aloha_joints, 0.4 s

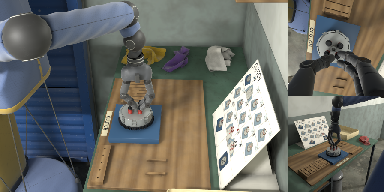R joints 118 33 -111 117 -75 18 152, 672 -116 931, 1 0 -100, 94 35 1, 6, tips 0 -15 176, 15 14 178, -15 14 178. Torso joints 553. Base. Camera 1049 -1318 1805, -23 80 -56, 96 26 -3
[2.066, 0.569, -1.934, 2.042, -1.305, 0.313, 2.658, 0.04, 0.000, -0.015, 0.176, 0.015, 0.014, 0.178, -0.015, 0.014, 0.178, 0.553, 0.000, 0.000, 0.000]

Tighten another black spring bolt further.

[2.116, 0.561, -1.982, 2.034, -1.267, 0.351, 1.879, 0.09, 0.000, -0.019, 0.177, 0.015, 0.017, 0.178, -0.015, 0.017, 0.178, 0.554, 0.000, 0.000, 0.001]
